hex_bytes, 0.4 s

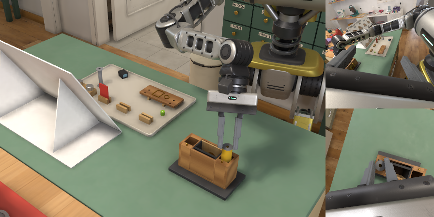R 154 608 734, -7 86 -50, -99 1 16, 23. L 435 371 1010, -94 26 23, 32 38 87, 110. Base. Camera 734, 0 57 82, 100 0 0

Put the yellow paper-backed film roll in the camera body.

7C47FE86D800800800FD8800800800800800800000800800800
